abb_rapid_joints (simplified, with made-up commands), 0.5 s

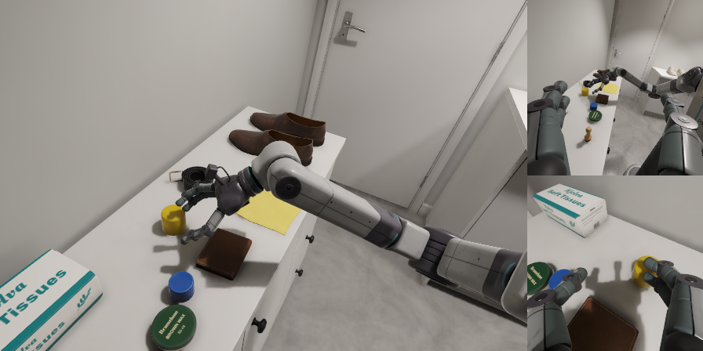R joints 21 45 -4 117 65 -63 74, 657 -321 91, 63 50 -59, 63 -78 0, 79, tips 0 -49 145, 12 48 146, -12 48 146. L joints 35 25 4 117 -75 81 -121, 475 121 354, 13 -99 -7, -98 -13 15, 126, tips 0 75 145, 12 -74 147, -12 -74 147. Torso joints 184. Camera 363 48 603, 27 -73 -63, -90 -43 11
T_ROB_R: MoveAbsJ [21.3,45.0,-3.7,116.9,65.0,-63.0,74.4], v10, fine, tool0;
T_ROB_R: g_MoveTo 79.2;
T_ROB_R: Set_thumb [0.0,-48.7,145.2];
T_ROB_R: Set_index [11.5,47.5,146.3];
T_ROB_R: Set_middle [-11.5,47.6,146.3];
T_ROB_L: MoveAbsJ [35.0,24.6,3.7,116.9,-74.5,80.6,-120.8], v10, fine, tool0;
T_ROB_L: g_MoveTo 126.1;
T_ROB_L: Set_thumb [0.0,75.2,145.4];
T_ROB_L: Set_index [11.5,-74.1,146.5];
T_ROB_L: Set_middle [-11.5,-74.1,146.5];
Set_torso [183.9];

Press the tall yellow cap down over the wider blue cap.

T_ROB_R: MoveAbsJ [21.3,42.3,-3.2,114.0,52.7,-59.3,84.3], v150, fine, tool0;
T_ROB_R: g_MoveTo 79.8;
T_ROB_R: Set_thumb [0.0,-49.0,145.2];
T_ROB_R: Set_index [11.5,47.8,146.2];
T_ROB_R: Set_middle [-11.5,47.9,146.3];
